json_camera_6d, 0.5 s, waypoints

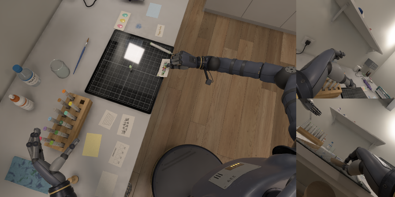R 104 -161 954, -84 14 53, -55 -29 -79, 0, tips 16 45 123, 16 55 125, 6 44 65, -9 41 57, -22 41 52. L -281 119 583, 20 -89 40, 93 30 21, 96, tips 15 12 123, 21 -106 124, 4 -106 125, -13 -107 122, -28 -104 102. Camera 881, 2 -32 -95
{"right": {"position": [0.104, -0.161, 0.954], "rotation": [-0.043, 0.948, -0.315, -0.545, -0.286, -0.788], "gripper": 0.000, "thumb": [0.016, 0.045, 0.123], "index": [0.016, 0.055, 0.125], "middle": [0.006, 0.044, 0.065], "ring": [-0.009, 0.041, 0.057], "little": [-0.022, 0.041, 0.052]}, "left": {"position": [-0.281, 0.119, 0.583], "rotation": [0.304, -0.332, -0.893, 0.931, 0.301, 0.206], "gripper": 0.096, "thumb": [0.015, 0.012, 0.123], "index": [0.021, -0.106, 0.124], "middle": [0.004, -0.106, 0.125], "ring": [-0.013, -0.107, 0.122], "little": [-0.028, -0.104, 0.102]}}

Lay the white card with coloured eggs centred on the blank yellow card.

{"right": {"position": [0.032, -0.132, 0.878], "rotation": [0.016, 0.951, -0.309, -0.670, -0.220, -0.709], "gripper": 0.000, "thumb": [0.016, 0.051, 0.121], "index": [0.018, 0.047, 0.122], "middle": [0.006, 0.045, 0.063], "ring": [-0.010, 0.042, 0.056], "little": [-0.021, 0.041, 0.052]}, "left": {"position": [-0.281, 0.120, 0.583], "rotation": [0.305, -0.332, -0.893, 0.931, 0.301, 0.206], "gripper": 0.096, "thumb": [0.015, 0.012, 0.123], "index": [0.021, -0.106, 0.124], "middle": [0.004, -0.106, 0.125], "ring": [-0.013, -0.107, 0.122], "little": [-0.028, -0.104, 0.102]}}
